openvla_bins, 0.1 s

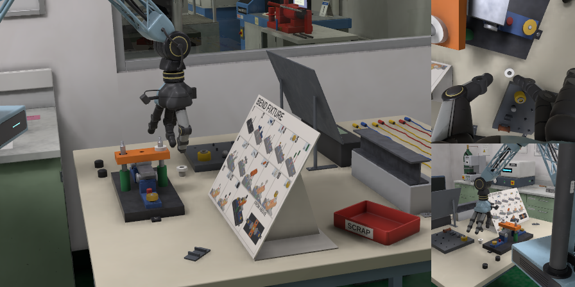R -110 -4 1965, 3 96 27, -43 -23 87, 42, tips 0 -34 176, 30 125 157, 0 32 178, -30 124 157. Base. Camera 642, -4 -96 -27

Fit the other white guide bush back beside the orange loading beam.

130 134 135 127 126 127 71 128 128 128 128 128 128 128 128 128 128 128 128 128 128 128
